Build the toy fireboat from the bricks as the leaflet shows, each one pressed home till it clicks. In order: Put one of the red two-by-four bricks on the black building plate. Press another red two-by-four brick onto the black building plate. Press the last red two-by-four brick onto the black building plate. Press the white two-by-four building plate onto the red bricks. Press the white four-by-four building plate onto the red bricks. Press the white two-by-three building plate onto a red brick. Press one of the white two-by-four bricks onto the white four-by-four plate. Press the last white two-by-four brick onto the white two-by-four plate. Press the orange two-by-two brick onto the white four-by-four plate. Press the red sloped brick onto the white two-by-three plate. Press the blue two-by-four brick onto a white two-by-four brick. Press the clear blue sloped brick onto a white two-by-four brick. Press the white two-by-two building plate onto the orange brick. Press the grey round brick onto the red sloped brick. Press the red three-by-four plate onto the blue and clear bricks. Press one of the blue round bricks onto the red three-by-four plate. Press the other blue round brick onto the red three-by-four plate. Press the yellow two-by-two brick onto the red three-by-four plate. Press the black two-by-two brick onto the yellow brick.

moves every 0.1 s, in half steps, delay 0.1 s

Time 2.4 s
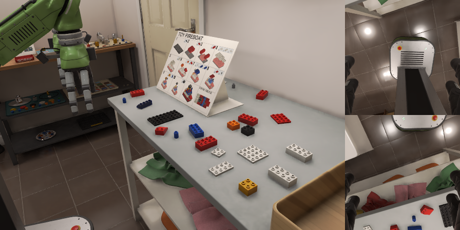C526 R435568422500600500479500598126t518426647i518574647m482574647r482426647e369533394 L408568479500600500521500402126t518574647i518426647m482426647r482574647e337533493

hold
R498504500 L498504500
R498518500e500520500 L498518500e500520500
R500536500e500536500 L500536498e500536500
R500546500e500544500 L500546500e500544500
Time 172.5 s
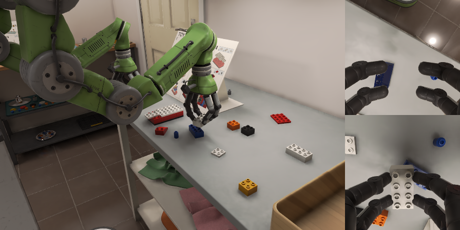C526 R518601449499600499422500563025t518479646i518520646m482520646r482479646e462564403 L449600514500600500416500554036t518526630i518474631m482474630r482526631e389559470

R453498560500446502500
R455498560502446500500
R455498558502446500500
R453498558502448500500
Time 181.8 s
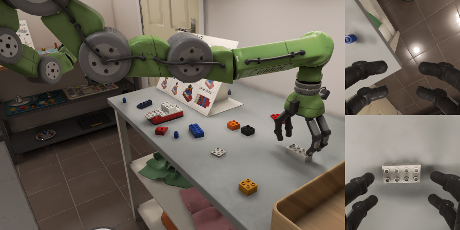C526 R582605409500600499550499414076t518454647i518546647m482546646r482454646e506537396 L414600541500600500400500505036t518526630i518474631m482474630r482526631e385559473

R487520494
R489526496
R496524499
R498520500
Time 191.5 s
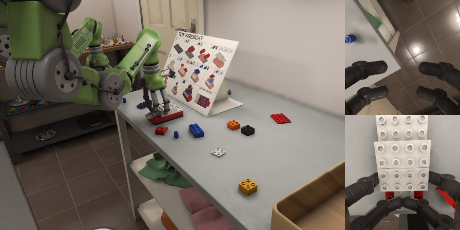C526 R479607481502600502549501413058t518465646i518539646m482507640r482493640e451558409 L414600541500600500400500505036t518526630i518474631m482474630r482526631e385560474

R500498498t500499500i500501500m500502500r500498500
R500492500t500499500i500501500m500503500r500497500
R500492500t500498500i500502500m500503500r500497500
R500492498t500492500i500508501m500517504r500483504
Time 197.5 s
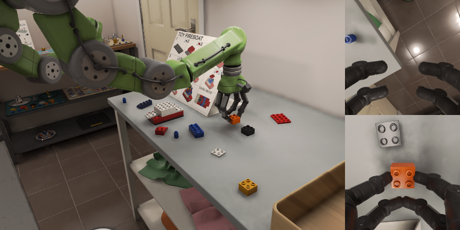C526 R545606461500600500409500458025t519480646i518521647m482505641r482495641e483554416 L414600541500600500400500505036t518526630i518474631m482474630r482526631e385559473

R500482498
hold
hold
hold
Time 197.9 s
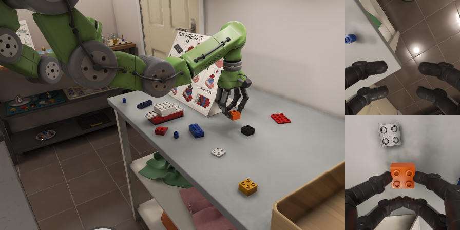C526 R545603461500600500409500458025t519480646i518521647m482505641r482495641e484553416 L414600541500600500400500505036t518526630i518474631m482474630r482526631e385559473

R485488508500514500500
R471478519500530500500
R458474527502544500500
R447474535502552502500
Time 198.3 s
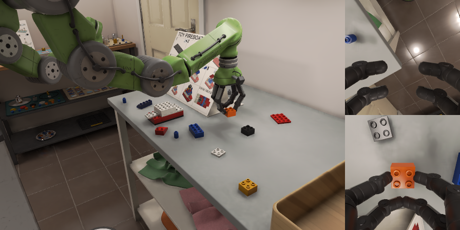C526 R542600464500600500404500472025t519480646i518521647m482505641r482495641e482553417 L414600541500600500400500505036t518526630i518474631m482474630r482526631e385559473

R442480540500554502500
R442486542500556502500t499526488i501463481
R442492542500556502500i501463481
R440494542500554502500i501463481
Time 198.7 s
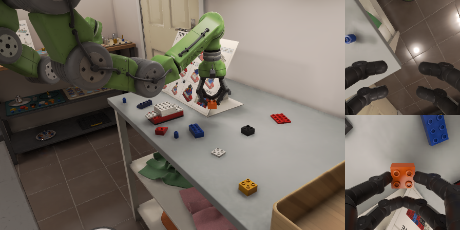C526 R529597473500600501401500514025t519480646i518521647m482505641r482495641e477555420 L414600541500600500400500505036t518526630i518474631m482474630r482526631e385559473

R440496540500554502500i502463481
R440498540500556500500i502463481
R440500542502556500500i502463481
R442498542502556502500i502463481
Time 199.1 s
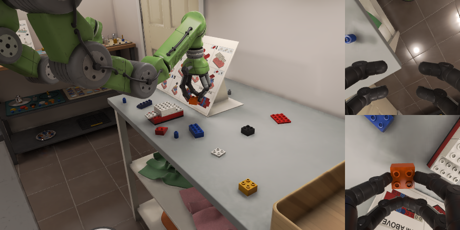C526 R516596483501600501416500554025t518480646i518521647m482505641r482495641e471557423 L414600541500600500400500505036t518526630i518474631m482474630r482526631e385559473

R443498537500552502500i502463481
R449500534500546500500i502463481
R461504524502536500500i502463481
R474504516502526502500i502463481
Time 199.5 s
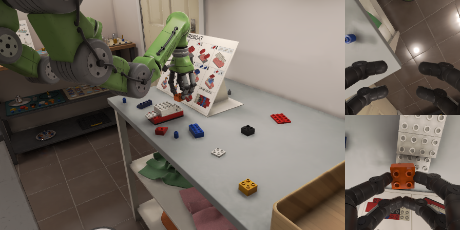C526 R504597492502600501441500581025t518480646i518521647m482505641r482495641e467558427 L414600541500600500400500505036t518526630i518474631m482474630r482526631e385559473

R487502506500514502500i502463481
Ri502463481
R500498498i502463481
Ri502463481
Ri502463481
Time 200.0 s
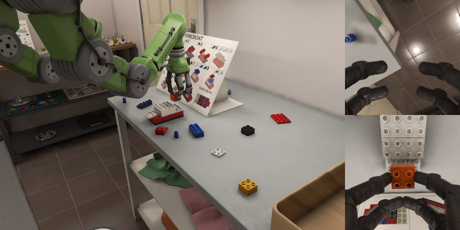C526 R502597493501600501449500586025t518480646i518521647m482505641r482495641e466559429 L414600541500600500400500505036t518526630i518474631m482474630r482526631e385559473

Ri502463481
Ri502463481
R499498496i502463481
Ri501463481
Ri501463481
Ri501463481
Ri501463481
R500502498500502500500i501463481
R502506500500506502500i501463481
R502514500i501463481
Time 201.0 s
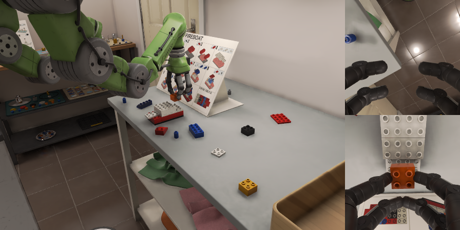C526 R502597493501600501449500586025t518480646i518521647m482505641r482495641e466559429 L414600541500600500400500505036t518526630i518474631m482474630r482526631e385559473

R500526498500502502500i501463481
R497528496i501463481
R497518494i501463481
R497508494i501463481
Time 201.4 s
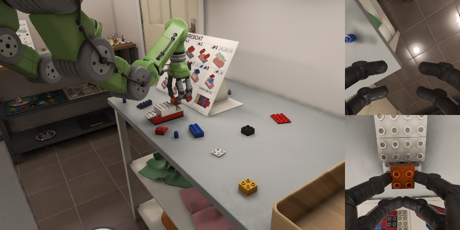C526 R502602493499600501451499587025t518480646i518521647m482505641r482495641e466561428 L414600541500600500400500505036t518526630i518474631m482474630r482526631e385559473

R497504496i501463481
R497502496i501463481
R497502496i501463481
R497504496i501463481
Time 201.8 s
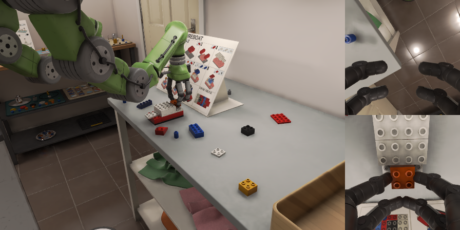C526 R501604493499600501451499587025t518480646i518521647m482505641r482495641e465562428 L414600541500600500400500505036t518526630i518474631m482474630r482526631e385559473

R500504498i501463481
R500502498i501463481
Ri501463481
Ri501463481
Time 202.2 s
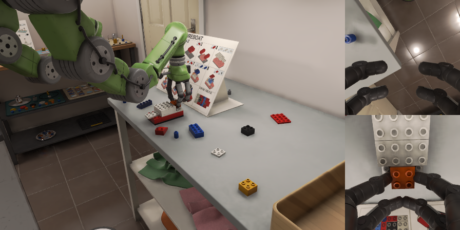C526 R501605493499600501451499587025t518480646i518521646m482505641r482495641e465562427 L414600541500600500400500505036t518526630i518474631m482474630r482526631e385559473

Ri501463481
Ri501463481
R499504496i501463481
R499510496i501463481
R499516496i501462481
R499520494i501463481
R497520494t500526489i501462481
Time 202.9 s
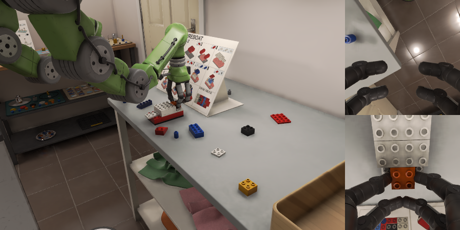C526 R501606493499600501451499587025t518481646i518521646m482505641r482495641e465562427 L414600541500600500400500505036t518526630i518474631m482474630r482526631e385559473

R497524494i501462481
R497526492
R497526492
L502500500
hold
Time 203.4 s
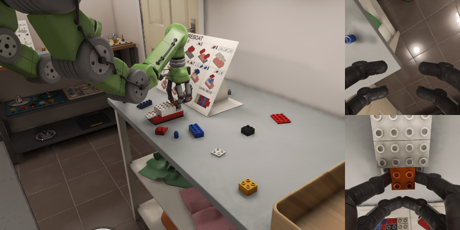C526 R501606493499600501451498587024t518481646i518521646m482505641r482495641e465562427 L414600541500600500400500505036t518526630i518474631m482474630r482526631e385559474

hold
R497520494t500514495i500480493m500489495r500510495
R499514494t500499500i500499500m500499500r500501500
R499508496i500501500m500501500r500499500
R500502498t500498500i500501500m500501500r500499500
R498498498500500498500t500498500i500501500m500502499r500499499
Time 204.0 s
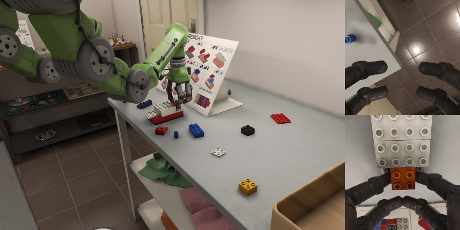C526 R501606493499600501451499587027t518480646i518523646m482506642r482493642e465562428 L414600541500600500400500505036t518526630i518474631m482474630r482526631e385560474

R500496498t500497500i500502500r500498499
R500494498t500491500i500508500m500515502r500485502
Rt500489500i500510500m500519504r500481504
R500492498t500494500i500507500m500519504r500482504
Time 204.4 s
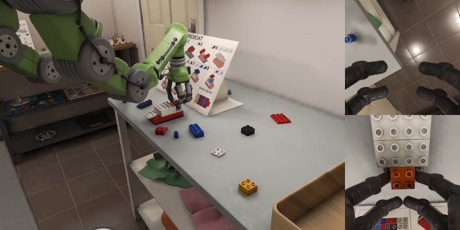C526 R501606493499600500451500587035t518475646i518526646m482510642r482489642e465562428 L414600541500600500400500505036t518526630i518474631m482474630r482526631e385559473

R500488498i500501501m500512503r500488503
R499474496i500499500
R497464494t501501501i500498500
R489468480500490500500t501502500i500496499m500497499r500503499
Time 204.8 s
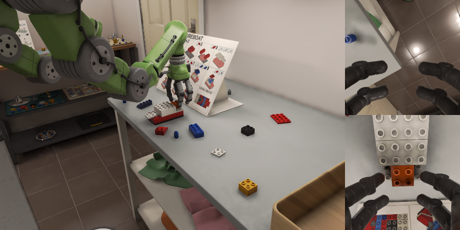C526 R501603493500600500451500587047t518469646i518532647m482529646r482471646e465561428 L414600541500600500400500505036t518526630i518474631m482474630r482526631e385559473

R482482462500478500500t500506499i500491498m500491498r500509498
R476492451500472500500t500501500i500499500m500501500r500499500
R473496446498468500500i500502501
R471500442498468500500
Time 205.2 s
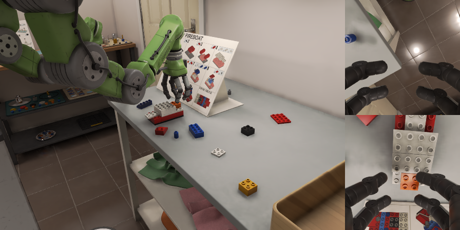C526 R498598487500600501440499580037t518473646i518526645m482524645r482475645e462562422 L414600541500600500400500505036t518526630i518474631m482474630r482526631e385559473

R471502444498468500500
R471502444498468500500
R471500444500466500500
R473502444500466500500
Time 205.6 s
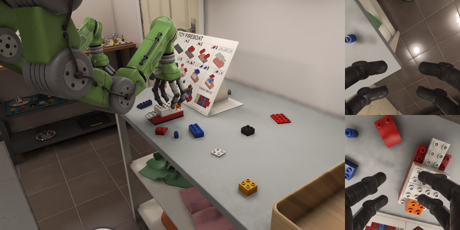C526 R491598475500600501422500563043t519471646i518530647m482530646r482470646e456563411 L414600541500600500400500505036t518526630i518474631m482474630r482526631e385559474

R473508446498468500500
R476520453498470500500
R480530465498472500500
R488532476498480500500
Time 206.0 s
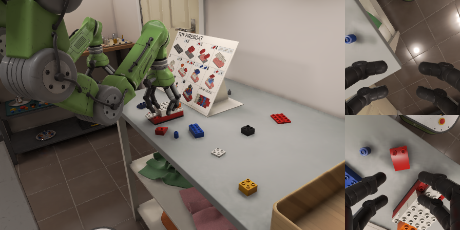C526 R486600463500600501409500542043t519471646i518530647m482530646r482470646e450565400 L414600541500600500400500505036t518526630i518474631m482474630r482526631e385559474

R494524487500486500500
R497514492500492500500
hold
hold
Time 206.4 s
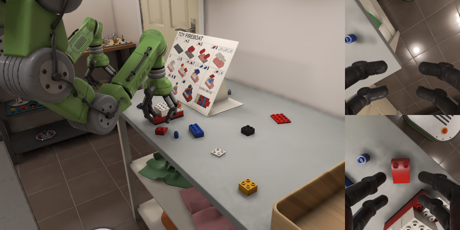C526 R484605460500600501405500531043t519471646i518530647m482530646r482470646e448568396 L414600541500600500400500505036t518526630i518474631m482474630r482526631e385559474

hold
R502510502
R505520505
R505526503e501506504
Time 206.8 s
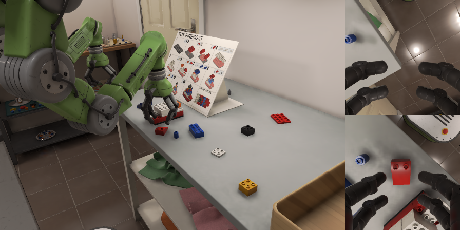C526 R484607460500600500405500531043t519471646i518530647m482530646r482470646e448568397 L414600541500600500400500505036t518526630i518474631m482474630r482526631e385559474

R502528500e497504496
R500526498
R498520498t500503500i500497500m500498500r500502500
R498512498t500508500i500491500m500492500r500508500
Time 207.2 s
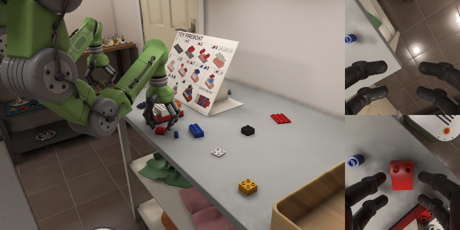C526 R485613461500600500405500531043t519471646i518530647m482530646r482470646e448570396 L414600541500600500400500505036t518526630i518474631m482474630r482526631e385559474

R500506498t500512500i500488500m500488500r500511500
R500504498t500512500i500488500m500488500r500511500
Rt500506500i500498500m500488500r500511500
Rt500505498i500492497m500496498r500504499
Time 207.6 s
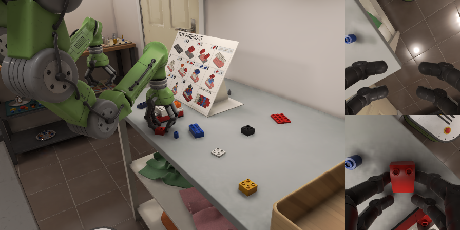C526 R485614461500600500405500531027t519479648i518523648m482518647r482481646e448570396 L414600541500600500400500505036t518526630i518474631m482474630r482526631e385559474

Rt500514494i500478491m500485493r500515494
Rt500523489i500465483m500476486r500525486
R500500498t500526488i500462481m500474485r500526485
Rt500527487i500461480m500481489r500519489
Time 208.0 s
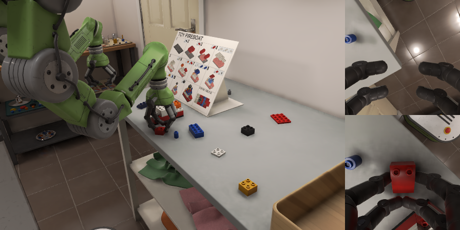C526 R485614461500600500405500531025t519481646i518522647m482505641r482494641e448570396 L414600541500600500400500505036t518526630i518474631m482474630r482526631e385559474

R500498498t500526488m500482490
R500492498
R500482498i500461481
R500470498
R498460498
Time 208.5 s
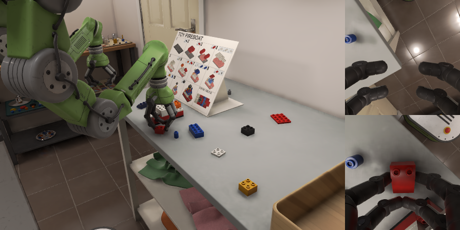C526 R485613461500600500405500531025t519481646i518522647m482505640r482494641e448570396 L414600541500600500400500505036t518526630i518474631m482474630r482526631e385559474

R498462498
R500470498
R500484498
hold
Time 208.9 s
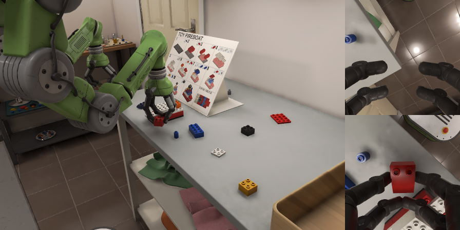C526 R485605461500600501405500531025t519481646i518522647m482505640r482494641e448567397 L414600541500600500400500505036t518526630i518474631m482474630r482526631e385559474

R500498500
hold
R500498498500496500500
R498494498500486500500e500486498 Le500502500
